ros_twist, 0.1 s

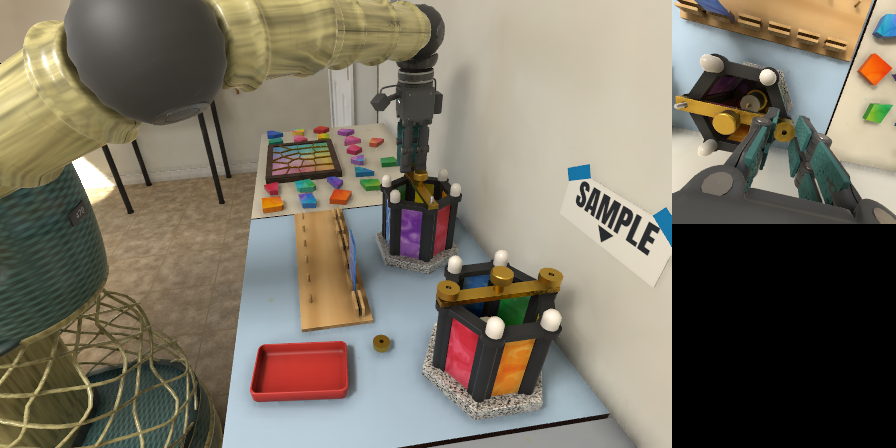R 866 7 175, 0 -1 -100, 5 100 -1, 24. Camera 650 -690 480, 7 84 -53, 99 -11 -5

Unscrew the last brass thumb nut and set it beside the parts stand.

twist: {linear: {x: -0.005, y: -0.006, z: 0.001}, angular: {x: -0.03, y: -0.03, z: 1.91}}
gripper: {position: 0.015}
